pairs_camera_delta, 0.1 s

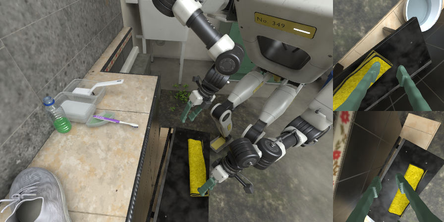R 97 31 786, -35 63 69, 84 -12 53, 36. L 164 319 700, -36 73 58, -76 13 -64, 41. Camera 1200, 3 -72 -70

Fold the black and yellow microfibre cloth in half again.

R: position x=-27 y=-24 z=-38 rotation rx=+3.7 ry=-6.1 rz=-4.3 | L: position x=-2 y=-3 z=-1 rotation rx=+5.6 ry=-5.9 rz=-5.2
